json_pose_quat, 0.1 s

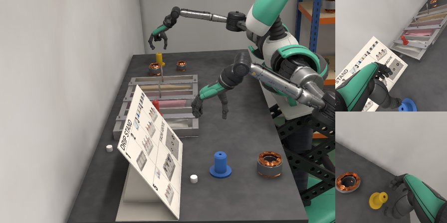R 611 -578 110, 1 -1 -100, 97 -25 1, 53, tips 15 13 124, 24 81 125, 6 81 125, -10 40 66, -22 39 59. L 419 431 198, 0 0 -100, -90 44 -1, 71, tips 15 -4 125, 21 -90 126, 4 -90 126, -13 -90 122, -27 -92 108. Base. Camera 539 1632 845, 2 -89 -46, -100 1 -7
{"right": {"position": [0.611, -0.578, 0.110], "rotation": [0.006, 0.790, 0.613, 0.002], "gripper": 0.053, "thumb": [0.015, 0.013, 0.124], "index": [0.024, 0.081, 0.125], "middle": [0.006, 0.081, 0.125], "ring": [-0.010, 0.040, 0.066], "little": [-0.022, 0.039, 0.059]}, "left": {"position": [0.419, 0.431, 0.198], "rotation": [0.001, -0.530, 0.848, -0.003], "gripper": 0.071, "thumb": [0.015, -0.004, 0.125], "index": [0.021, -0.090, 0.126], "middle": [0.004, -0.090, 0.126], "ring": [-0.013, -0.090, 0.122], "little": [-0.027, -0.092, 0.108]}, "base": [0.000, 0.000, 0.000]}

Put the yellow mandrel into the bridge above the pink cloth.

{"right": {"position": [0.611, -0.577, 0.106], "middle": [0.006, 0.080, 0.125], "ring": [-0.010, 0.040, 0.065], "little": [-0.021, 0.039, 0.059]}, "left": {"position": [0.419, 0.432, 0.198], "gripper": 0.070, "little": [-0.027, -0.091, 0.109]}}
